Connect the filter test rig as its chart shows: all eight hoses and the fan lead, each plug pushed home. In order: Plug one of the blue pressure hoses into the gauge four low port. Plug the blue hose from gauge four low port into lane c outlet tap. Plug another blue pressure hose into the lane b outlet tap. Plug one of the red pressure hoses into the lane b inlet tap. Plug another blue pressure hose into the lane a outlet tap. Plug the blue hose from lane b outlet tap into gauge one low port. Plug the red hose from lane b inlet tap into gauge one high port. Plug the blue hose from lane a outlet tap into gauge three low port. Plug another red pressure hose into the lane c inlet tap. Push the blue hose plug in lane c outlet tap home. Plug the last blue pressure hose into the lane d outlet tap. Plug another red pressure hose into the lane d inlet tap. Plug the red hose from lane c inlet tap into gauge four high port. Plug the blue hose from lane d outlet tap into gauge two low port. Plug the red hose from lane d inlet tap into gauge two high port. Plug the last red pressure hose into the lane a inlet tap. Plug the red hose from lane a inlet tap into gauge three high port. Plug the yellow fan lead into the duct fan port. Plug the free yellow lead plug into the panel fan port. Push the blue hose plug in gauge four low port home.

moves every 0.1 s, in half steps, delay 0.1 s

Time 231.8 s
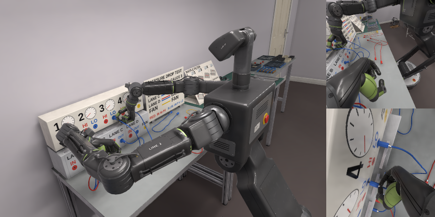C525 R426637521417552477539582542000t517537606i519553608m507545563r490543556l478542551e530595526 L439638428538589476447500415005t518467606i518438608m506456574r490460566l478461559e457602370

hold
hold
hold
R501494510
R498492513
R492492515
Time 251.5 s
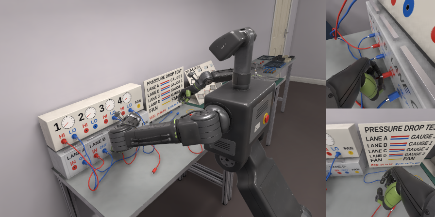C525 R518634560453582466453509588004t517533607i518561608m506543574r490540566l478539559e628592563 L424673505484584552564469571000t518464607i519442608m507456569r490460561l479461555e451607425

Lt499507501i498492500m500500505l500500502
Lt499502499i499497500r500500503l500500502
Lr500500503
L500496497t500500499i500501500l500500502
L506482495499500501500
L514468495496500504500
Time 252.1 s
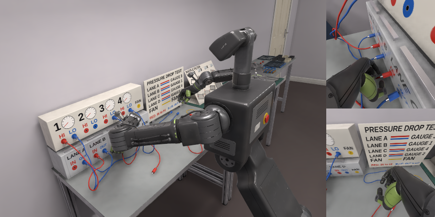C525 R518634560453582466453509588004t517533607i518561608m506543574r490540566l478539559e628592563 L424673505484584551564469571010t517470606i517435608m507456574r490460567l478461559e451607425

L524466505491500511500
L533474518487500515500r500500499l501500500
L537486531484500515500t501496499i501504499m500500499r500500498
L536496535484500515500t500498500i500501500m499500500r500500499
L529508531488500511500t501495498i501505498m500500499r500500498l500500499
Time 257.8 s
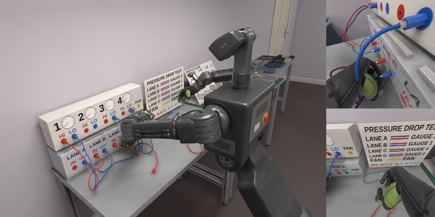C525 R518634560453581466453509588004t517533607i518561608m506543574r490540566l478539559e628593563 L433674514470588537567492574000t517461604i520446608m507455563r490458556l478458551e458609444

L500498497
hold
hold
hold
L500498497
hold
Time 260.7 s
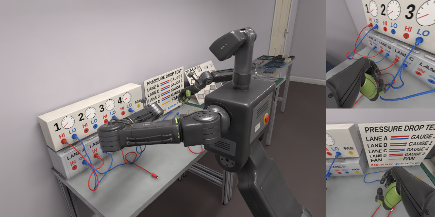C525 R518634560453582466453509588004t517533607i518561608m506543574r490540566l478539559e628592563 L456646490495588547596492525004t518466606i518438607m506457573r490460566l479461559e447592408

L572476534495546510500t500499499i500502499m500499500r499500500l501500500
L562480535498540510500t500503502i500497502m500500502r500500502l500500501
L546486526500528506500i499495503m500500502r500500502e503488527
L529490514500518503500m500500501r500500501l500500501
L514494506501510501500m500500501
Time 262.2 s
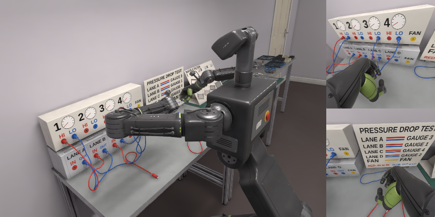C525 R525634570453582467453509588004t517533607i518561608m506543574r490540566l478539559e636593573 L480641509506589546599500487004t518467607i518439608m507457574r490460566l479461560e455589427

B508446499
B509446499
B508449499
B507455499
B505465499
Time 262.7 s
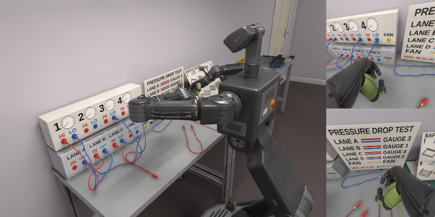C525 R542635595453581466454509588004t517533607i518561608m506543574r490540566l478539559e651593597 L496640534506589545599500487004t518467607i518439608m507457574r490460566l479461560e470589451

B504476499
B502488500
hold
hold
hold
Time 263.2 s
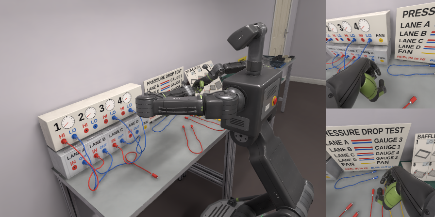C525 R545634599453582467454509588004t517533607i518561608m506543574r490540566l478539559e655592602 L499640539506589545599500487004t518467607i518439608m507457574r490460566l479461560e474589456

hold
hold
hold
hold
hold
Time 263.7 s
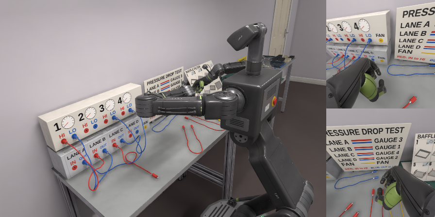C525 R545634600453581467454509588004t517533607i518561608m506543574r490540566l478539559e655593602 L500640540506589545599500487004t518467607i518439608m507457574r490460566l479461560e474589457

R504498502500504500500 L505504520500504500500
R511498512500510500500 L516512549500508500500
R518498522500516500500 L525520576500512500500
R520498527500518500500 L528526594500516500500e522514578
R523498528500520500500 L531528603500518500500e525512579
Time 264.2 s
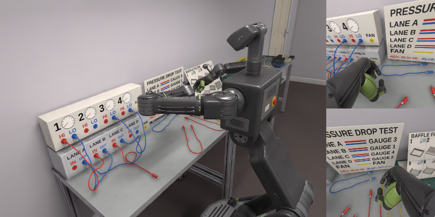C525 R548634605449581472463510593004t517533607i518561608m506543574r490540566l478539559e658593601 L504645555510589544598500478004t518467607i518439608m507457574r490460566l479461560e477592470

R525496529503520500500 L531528603500518500500e532516580
R523496528501520499500 L531532600503518500500e536520576
R522496529500520500500 L530534598503518500500
R522496529500520500500 L527536598501518501500
R523500528500518500500 L524542598500518500500
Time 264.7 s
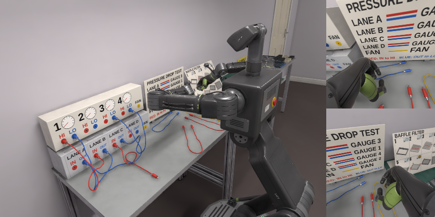C525 R554634614445582482482509598004t517533607i518561608m506543574r490540566l478539559e662593599 L512655584517589541592500462004t518467607i518439608m507457574r490460566l479461560e486598491

R522498526501518499500 L524548595501518499500e555530564
R519498523501516499500 L521554590503516500500e559532560
R512498516500512500500 L513562575503512500500
R508500509500508500500 L507568557501508501500e558566536
R504496502 L502554537e549566520
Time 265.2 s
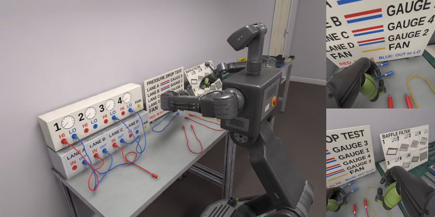C525 R559634620443582489494509599004t517533607i518561608m506543574r490540566l478539559e663592598 L516671607523589539587499450004t518467607i518439608m507457574r490460566l479461560e502610505

L498540518e535552508
L497520506e520534501
L499506499e510520499
hold
hold
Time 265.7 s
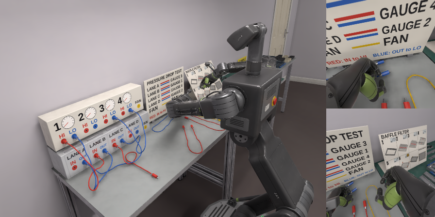C525 R559634620443582490495509599004t517533607i518561608m506543574r490540566l478539559e663592598 L516677610523589539586500450004t518467607i518439608m507457574r490460566l479461560e506618506

hold
hold
hold
R500498497
L500496494
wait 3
L494504500
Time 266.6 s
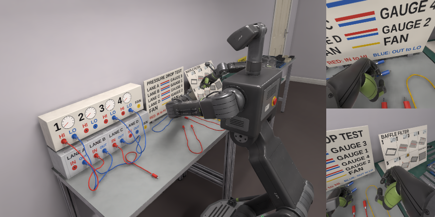C525 R559634620443582490495509599004t517533607i518561608m506543574r490540566l478539559e663592598 L516677609523589539587500450004t518467607i518439608m507457574r490460566l479461560e506618505

L489508502
L487510504501502499500
L487508504
L489512502
R500496497 L490516501500500500500
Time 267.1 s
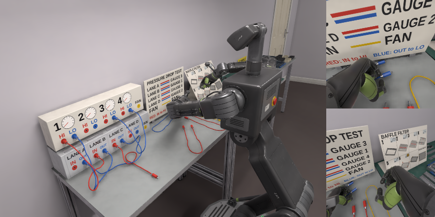C525 R559634620443582490495509599004t517533607i518561608m506543574r490540566l478539559e663592598 L513679611523589540586500449004t518467607i518439608m507457574r490460566l479461560e507619506

L494516500
L497512500
L501504504500500500500
L505502509
hold
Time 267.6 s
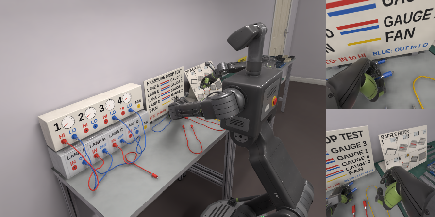C525 R559634620443582490495509599004t517533607i518561608m506543574r490540566l478539559e663592598 L512683612523589539586500449004t518467606i518439608m507457574r490460566l479461560e510620507

hold
hold
Lt499495500i500505500
hold
L503502497
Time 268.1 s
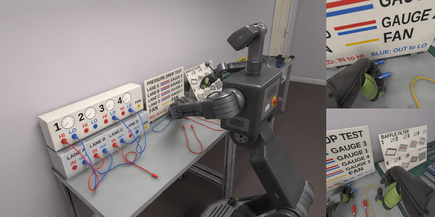C525 R559634620443582490495509599004t517533607i518561608m506543574r490540566l478539559e663592598 L512683613524589539586500449000t518465606i518442608m507457574r490460566l479461560e511620508

Lt500502500i500501500
Lt501497498i501505497m500500498r500500499l500500499
Lt501493496i502509495m500500497r500500497l501500497
Lt501489494i502511494m500500497
Lm500500497r500500497l501499497
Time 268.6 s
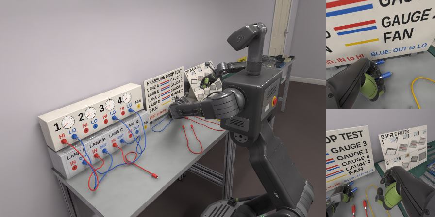C525 R559634620443582490495509599004t517533607i518561608m506543574r490540566l478539559e663592598 L512683613523589539586500449000t518464605i519444607m507457572r490460564l479461557e511620508

L502494496t501489494i502511494m500500497r500500497l501500498
L500478497t501492496i502508496m500500497l500500498
L499464499t500495498i501505498m500500497r500500497l500500498
L500454497t500497499i500503499m500500497l500500498
L500462497i499504499m500500497r500499497l500499498e490478504
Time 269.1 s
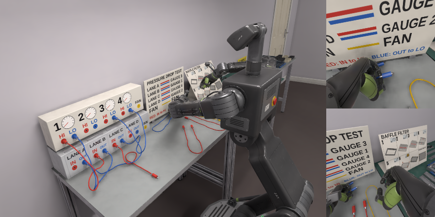C525 R559634621443582490495509599004t517533607i518561608m506543574r490540566l478539559e663592598 L513677613523589539586500449000t518462605i519445607m507457567r490460560l479460554e508618507

L500480497m500500497l500499498
Lr500499498
hold
Lt500495498i501505498m500499499r500499499l500499499
L502490487500504500500
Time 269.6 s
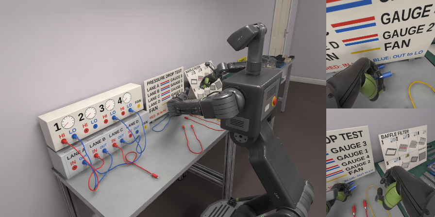C525 R559634621443582490495509599004t517533607i518561608m506543574r490540566l478539559e663592598 L513675613524589539586500449000t518463605i519446607m507456564r490459557l478459552e507616507

L505476470500512500500
L506462451499524501500m500499499r499499499
L508452429499534501500t501494497i501506497
L502448415499542501500t501493497i501507497r500499499e421462428
L497452412499548501500t501491496i501508496e427456423
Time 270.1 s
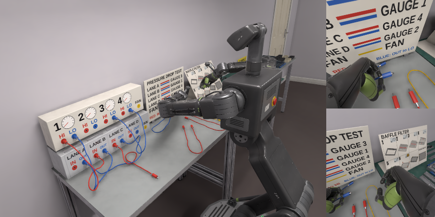C525 R559634620443582490494509599004t517533607i518561608m506543574r490540566l478539559e663592598 L515665598531590532571500430000t518463606i519446607m507455563r490458556l478458551e491610494

L491462412497550500500t501490495i502509495e437456422
L487468413497552500500t501489494i502510494
L483474412499552501500t501488493i502511493
L480478412499552501500
L479484410497554500500
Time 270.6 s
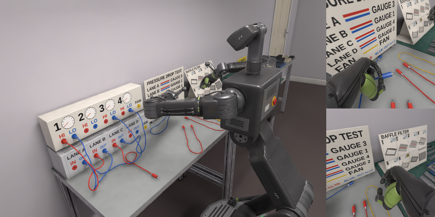C525 R559634621443582490495509599004t517533607i518561608m506543574r490540566l478539559e664592598 L512657574540591513531500405000t518462606i520446607m507455563r490457556l478458551e478600472

L479486410499554499500
L481488410501552499500t501488494
L483494409499552499500
L484498408499552499500
L487500408499552499500
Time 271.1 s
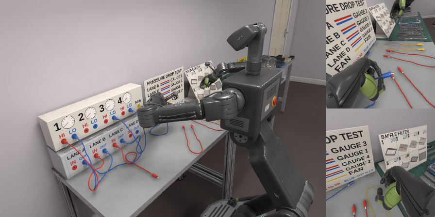C525 R559634620443582490495509599004t517533607i518561608m506543574r490540566l478539559e664592598 L507655549541591493484500401000t518462606i520446607m507455563r490457556l478458551e475603455

L487504405499552499500
L487506405499550499500
L487508405499548499500e500502462
L487510402499546499500e500498462
L489512401499544499500e501498460
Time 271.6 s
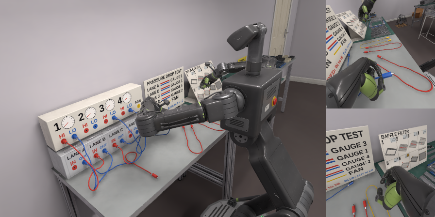C525 R559634620443582490495509599004t517533607i518561608m506543574r490540566l478539559e664592598 L504657523534591476442500418000t518462606i520446607m507455563r490457556l478458551e475605443

L487514399499544499500
L487514399499542499500
L486516398499540499500
L486516395499536499500
L486516395500534500500
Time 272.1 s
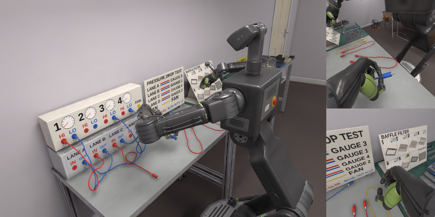C525 R559634620443582490495509599004t517533607i518561608m506543574r490540566l478539559e664592598 L500661495523591465416500445000t518462606i520446607m507455563r490457556l478458551e476605430

L485516393499530501500
L485516391497526500500
L486514389499522499500e520482437
L486514392500518500500
L486512395500514500500
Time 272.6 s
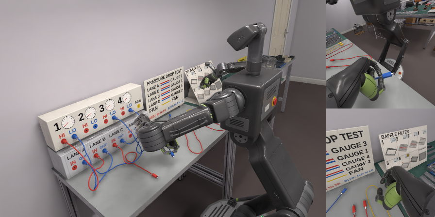C525 R559634620443582490495509599004t517533607i518561608m506543574r490540566l478539559e663592598 L497666466514591461406500466000t518462606i520446607m507455563r490457556l478458551e482601412

L489510401497512500500t500492496i500508496
L491506418497508500500t500493497i500507497
L493504443500506500500t500494497i500506497
L497502467i501505497
L500500486t501494497
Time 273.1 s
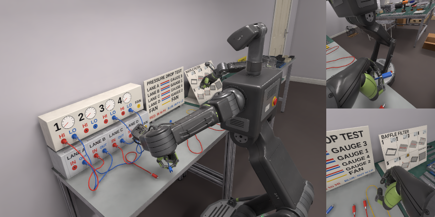C525 R559634620443582490495509599004t517533607i518561608m506543574r490540566l478539559e663592598 L494668447512591460404500473000t518463606i519446608m507455563r490457556l478458551e489598400

hold
hold
hold
hold
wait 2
L501498501
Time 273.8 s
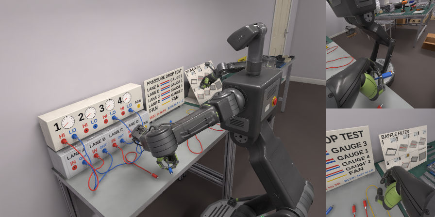C525 R559634620443582490495509599004t517533607i518561608m506543574r490540566l478539559e663592598 L494668447512591460404500473000t518463606i519446608m507455563r490457556l478458551e489597400

hold
Li501506497
hold
hold
hold
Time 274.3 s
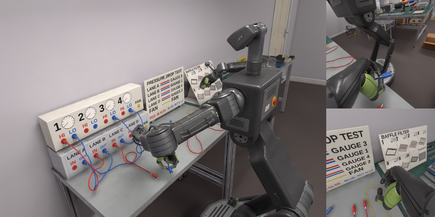C525 R559634620443582490495509599004t517533607i518561608m506543574r490540566l478539559e663592598 L494668447512591460404500473000t518463606i519446608m507455563r490457556l478458551e489598400

hold
hold
hold
hold
hold
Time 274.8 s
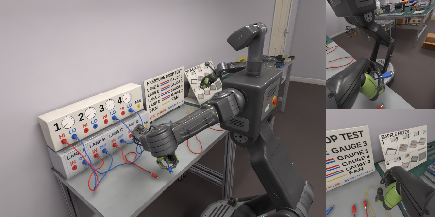C525 R559634620443582490495509599004t517533607i518561608m506543574r490540566l478539559e663592598 L494668447512591460404500473000t518463606i519446608m507455563r490457556l478458551e489598400

hold
hold
hold
hold
hold
